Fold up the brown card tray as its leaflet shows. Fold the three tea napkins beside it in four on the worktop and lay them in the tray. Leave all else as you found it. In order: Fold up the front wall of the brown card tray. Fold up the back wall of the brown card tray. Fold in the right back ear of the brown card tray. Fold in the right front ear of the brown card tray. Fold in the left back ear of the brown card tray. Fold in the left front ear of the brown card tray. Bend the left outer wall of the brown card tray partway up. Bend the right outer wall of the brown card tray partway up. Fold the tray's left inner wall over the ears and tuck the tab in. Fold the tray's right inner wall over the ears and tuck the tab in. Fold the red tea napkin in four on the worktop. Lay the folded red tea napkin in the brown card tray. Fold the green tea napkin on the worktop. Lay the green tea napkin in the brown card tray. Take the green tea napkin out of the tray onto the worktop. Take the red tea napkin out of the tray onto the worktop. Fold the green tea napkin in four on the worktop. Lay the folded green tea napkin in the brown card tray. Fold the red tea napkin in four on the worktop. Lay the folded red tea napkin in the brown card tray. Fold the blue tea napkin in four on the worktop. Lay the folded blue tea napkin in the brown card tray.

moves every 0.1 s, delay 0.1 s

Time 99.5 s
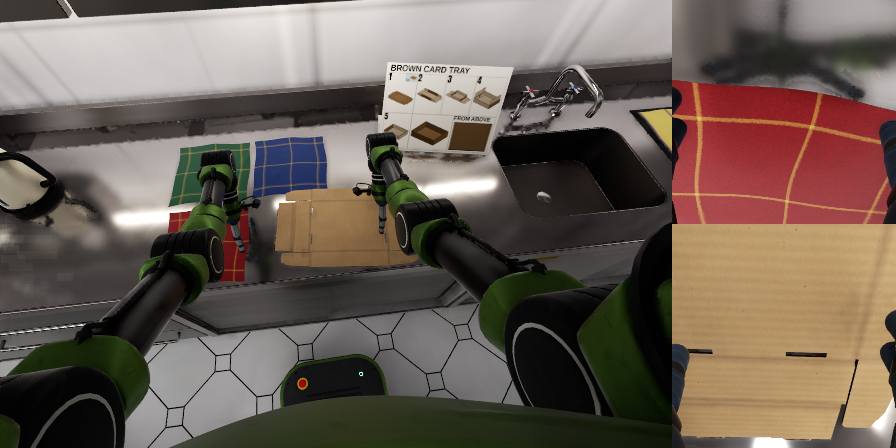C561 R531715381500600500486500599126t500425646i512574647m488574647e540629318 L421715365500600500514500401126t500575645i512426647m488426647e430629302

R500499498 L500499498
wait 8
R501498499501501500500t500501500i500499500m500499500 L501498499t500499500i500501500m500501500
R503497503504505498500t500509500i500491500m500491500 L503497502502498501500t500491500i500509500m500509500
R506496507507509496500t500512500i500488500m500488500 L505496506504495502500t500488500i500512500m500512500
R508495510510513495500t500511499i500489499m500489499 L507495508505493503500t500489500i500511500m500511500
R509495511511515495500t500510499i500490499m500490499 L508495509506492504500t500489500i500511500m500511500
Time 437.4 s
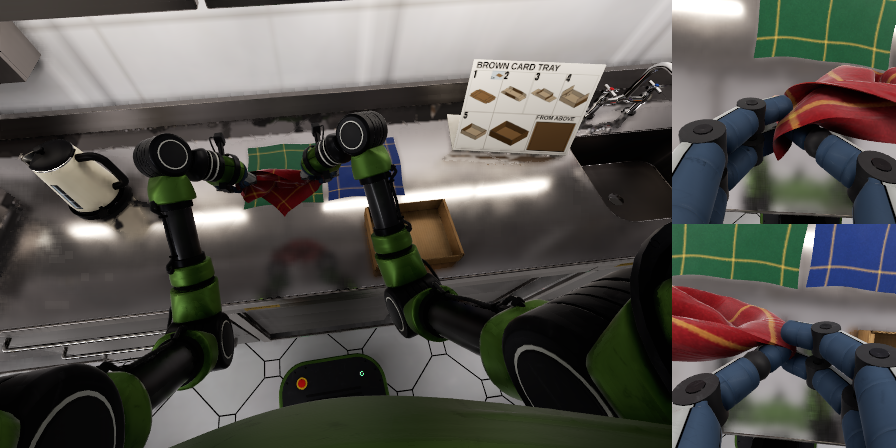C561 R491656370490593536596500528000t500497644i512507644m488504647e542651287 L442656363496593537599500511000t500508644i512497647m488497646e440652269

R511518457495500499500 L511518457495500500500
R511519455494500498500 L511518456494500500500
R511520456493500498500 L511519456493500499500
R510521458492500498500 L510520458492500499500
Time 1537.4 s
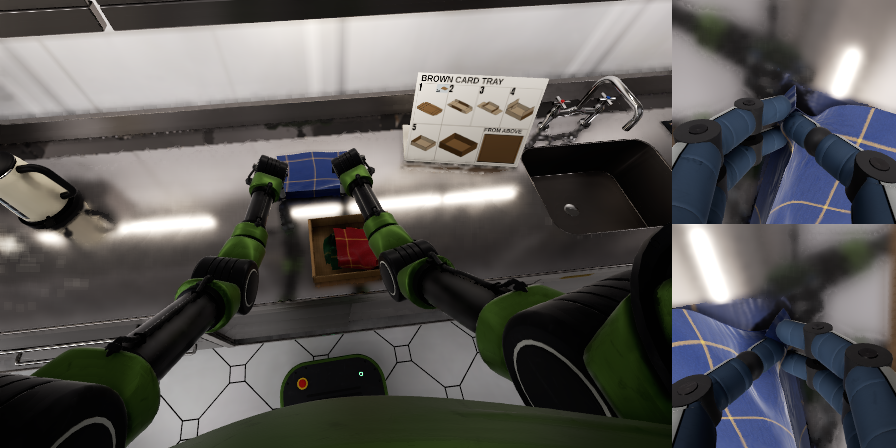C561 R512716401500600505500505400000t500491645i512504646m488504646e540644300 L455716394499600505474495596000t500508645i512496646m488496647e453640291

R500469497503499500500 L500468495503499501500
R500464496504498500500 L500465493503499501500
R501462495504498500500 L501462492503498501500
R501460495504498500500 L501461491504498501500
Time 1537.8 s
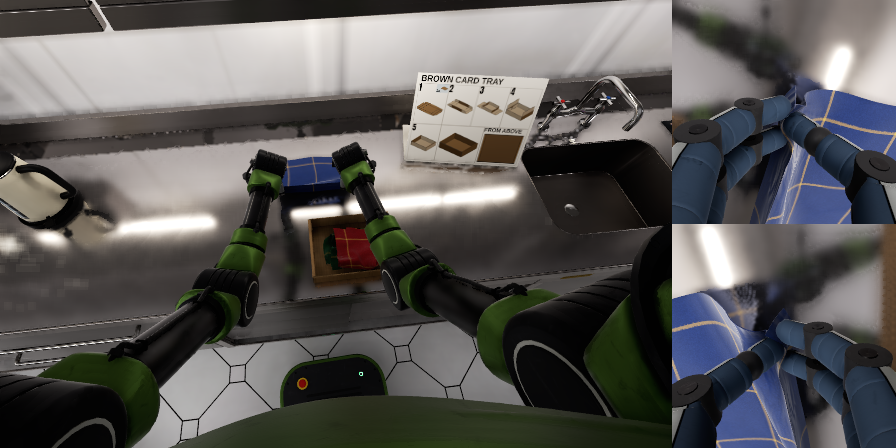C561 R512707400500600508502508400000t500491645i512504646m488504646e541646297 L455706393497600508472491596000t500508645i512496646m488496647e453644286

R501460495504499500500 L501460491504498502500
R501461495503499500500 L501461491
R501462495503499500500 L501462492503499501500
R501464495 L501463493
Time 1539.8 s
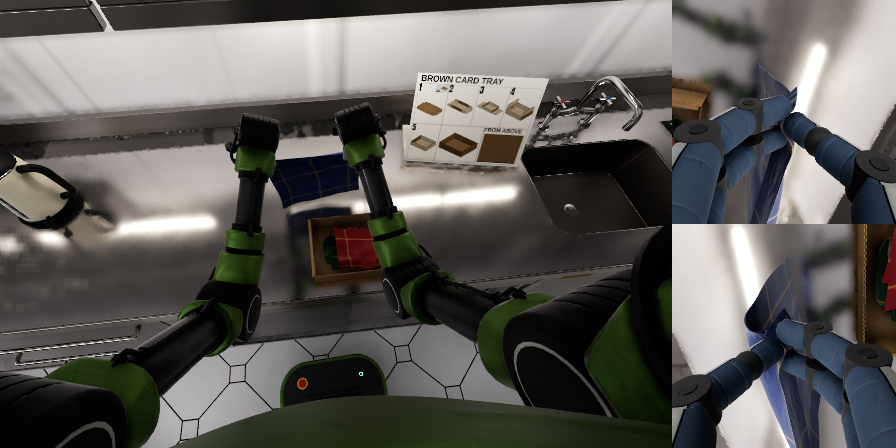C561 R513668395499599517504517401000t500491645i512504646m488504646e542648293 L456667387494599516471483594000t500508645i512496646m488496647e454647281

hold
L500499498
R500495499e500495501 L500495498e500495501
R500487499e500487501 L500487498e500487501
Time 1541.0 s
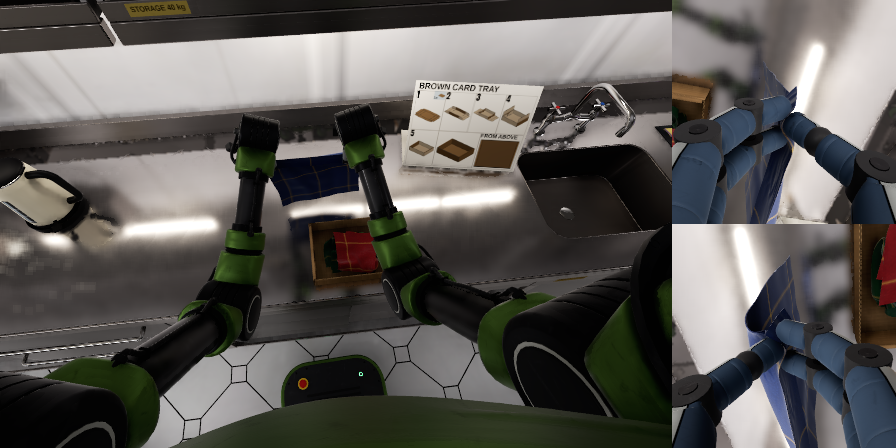C561 R506666400499599517502517401000t500491645i512504646m488504646e533646297 L450665393494599516473483595000t500508645i512496646m488496647e445644287

hold
B500502500
B498508500
R500499499 B496519500
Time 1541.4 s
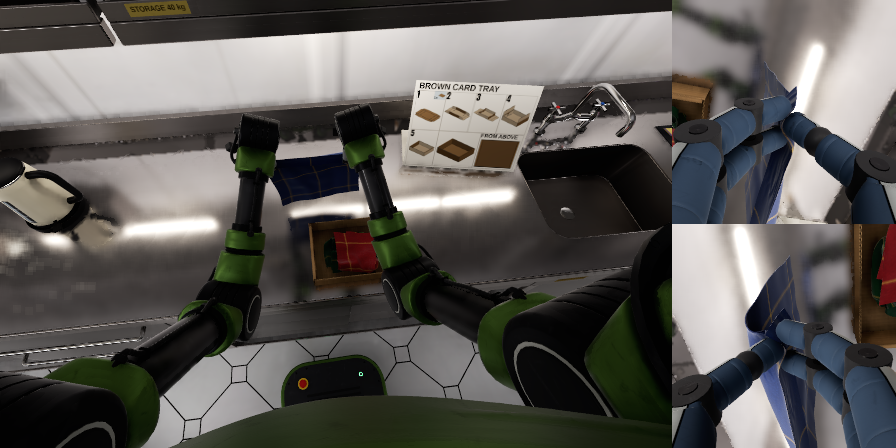C561 R506665400499599517502517401000t500491645i512504646m488504646e533646297 L450665393494599516473483595000t500508645i512496646m488496647e445644287

B493531500
B491542500
B489551501
B487559501
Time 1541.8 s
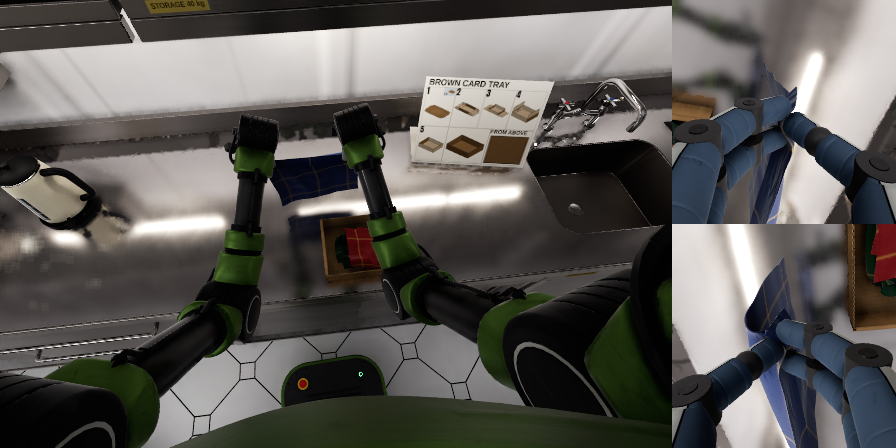C561 R504664396499599516503516401000t500491645i512504646m488504646e534645294 L448664388494599516472483594000t500508645i512496646m488496647e446643283

L498499498 B486564501
B486566500
B486565500
B486563500
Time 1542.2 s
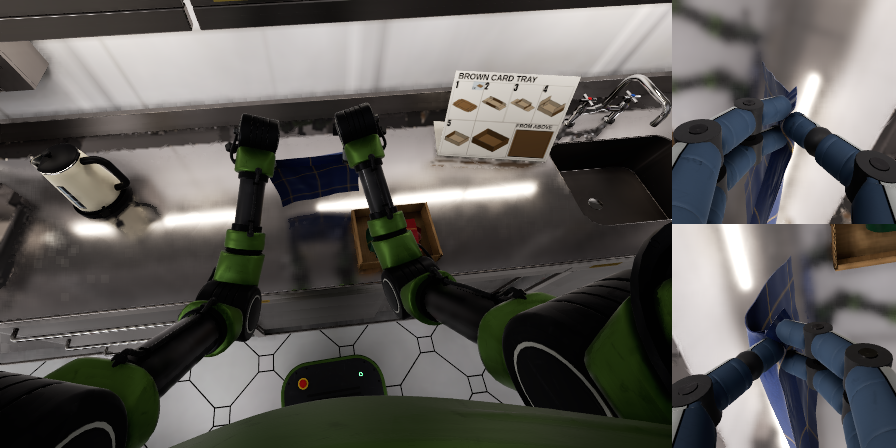C561 R511662398499599517503517401000t500491645i512504646m488504646e543643297 L455662390494599516471483594000t500508645i512496646m488496647e455641285

B487559501
B488554501
B490546501
B492536500
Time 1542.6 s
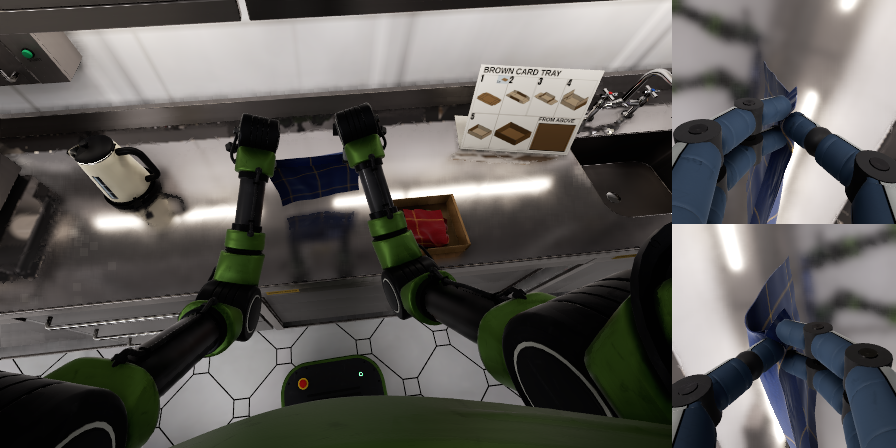C561 R509663396499599517503517401000t500491645i512504646m488504646e540643294 L453662388495599516471483594000t500508645i512496646m488496647e452642283

B495525500
B497513500
hold
hold
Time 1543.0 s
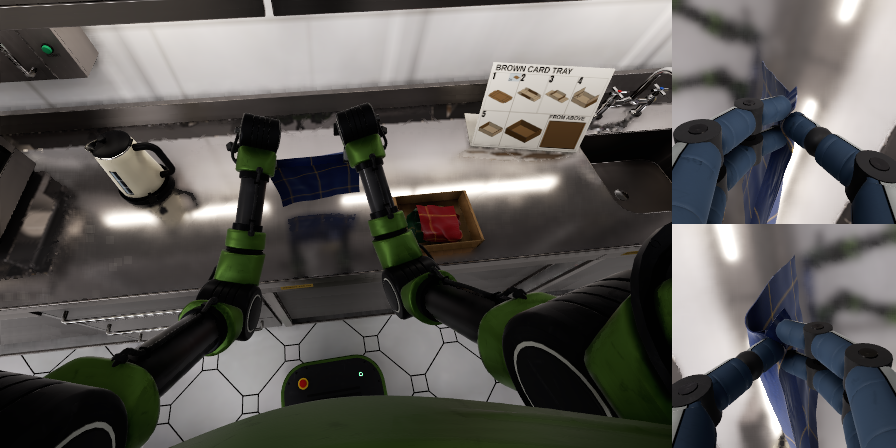C560 R513664402499599517506517402000t500491645i512504646m488504646e545644301 L457664392494599516469483593000t500508645i512496646m488496647e458643287

hold
hold
hold
hold
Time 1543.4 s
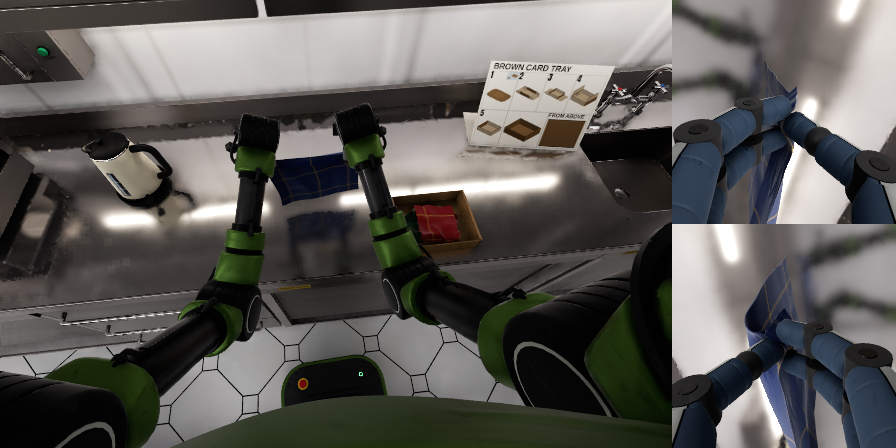C561 R510664397499599516504516401000t500491645i512504646m488504646e539644295 L454664388494599516470483594000t500508645i512496646m488496647e452643282

hold
hold
hold
hold
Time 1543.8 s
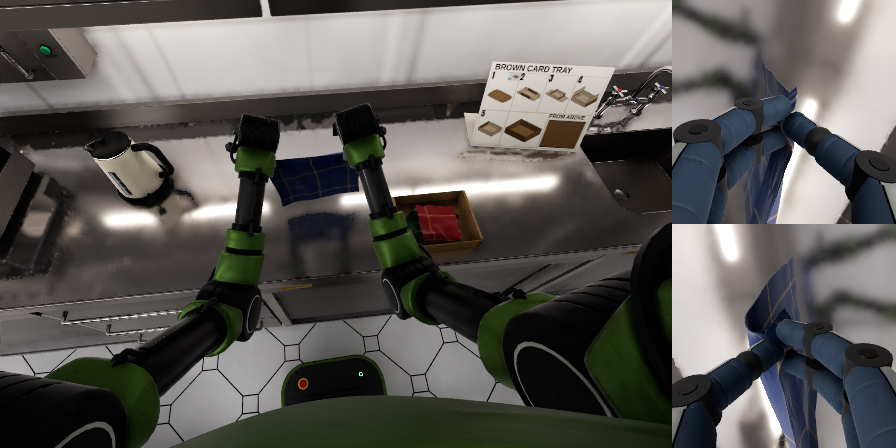C561 R508663398499599517502517401000t500491645i512504646m488504646e536643295 L452663390495599516472483595000t500508645i512496646m488496647e448642285

hold
hold
hold
hold
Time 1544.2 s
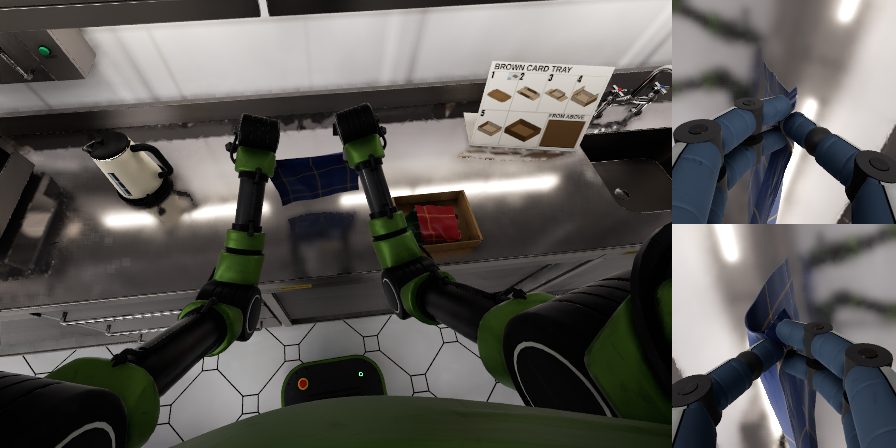C561 R511664397499599517504517401000t500491645i512504646m488504646e540644295 L455664388494599516470483594000t500508645i512496646m488496647e453643283

hold
hold
hold
hold
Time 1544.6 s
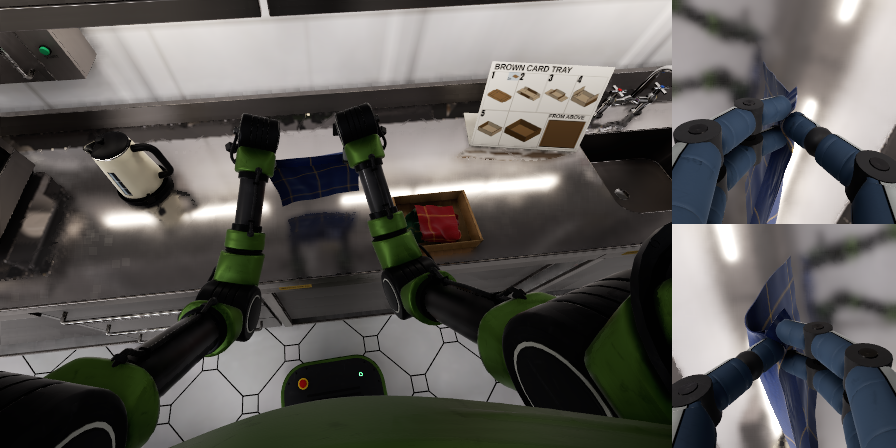C561 R511664397499599517504517401000t500491645i512504646m488504646e541644295 L455664388494599516470483594000t500508645i512496646m488496647e453643283

hold
R500500493 L500500493
R501501488 L501500488
R502502483 L502501483
R503502480500500501500 L503501481499500501500
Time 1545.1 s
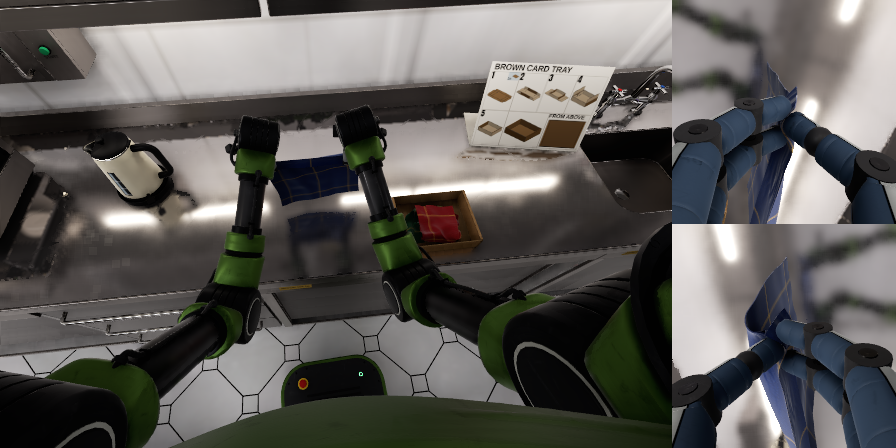C561 R511664395499599516504517401000t500491645i512504646m488504646e541645294 L455664387494599516470483594000t500508645i512496646m488496647e453643281

R503502479 L503501479
R503503477 L503502477
R503503476499500501500 L503502476
R504504473 L504502473
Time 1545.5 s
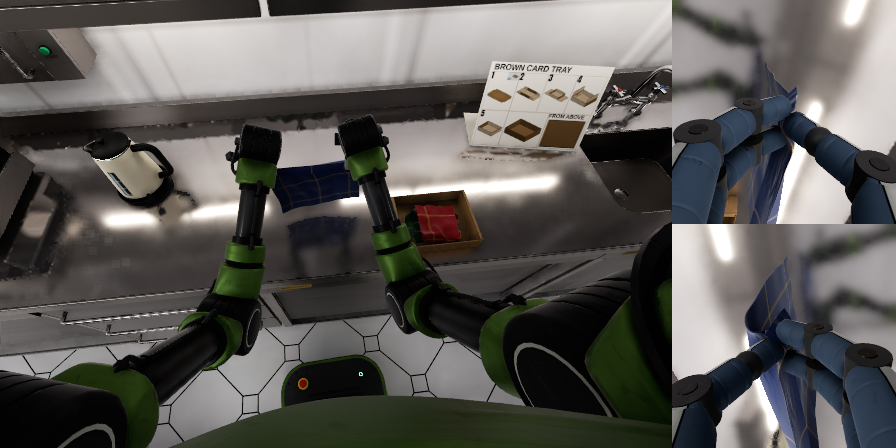C561 R512665389498599517504517401000t500491645i512504646m488504646e542647289 L456664381493599515471483594000t500508645i512496646m488496647e453646277

R504504471499500501500 L504502471499500501500
R504505469 L504503469
R504505467 L504503468
R505505466500500501500 L504503466499500501500
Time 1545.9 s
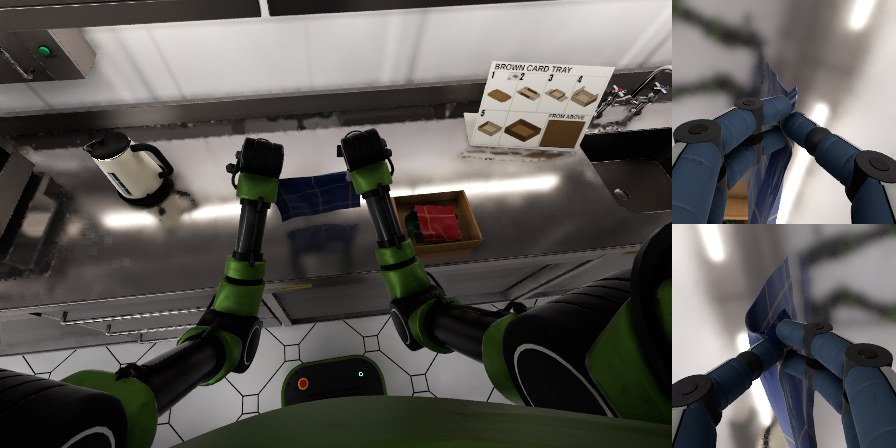C561 R513667381497599516504516401000t500491645i512504646m488504646e545650282 L457665372493599515471484594000t500508645i512496646m488496647e453649271

R505505465499500501500 L505503466
R505506465 L505503466499499501500
R505506466499500501500 L505503467
R505506467499500501500 L504503467499500501500
